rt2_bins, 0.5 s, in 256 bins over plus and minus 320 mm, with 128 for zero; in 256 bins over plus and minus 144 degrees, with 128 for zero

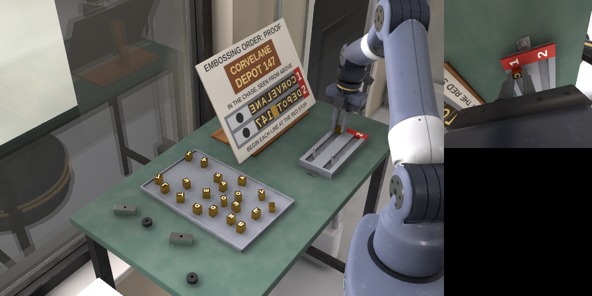R 254 -488 39, 5 13 -99, -93 36 0, 19. Base. Camera 212 780 874, 25 -76 -60, -95 -30 -2

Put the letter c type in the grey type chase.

0 128 127 127 128 128 128 175 128 128 128
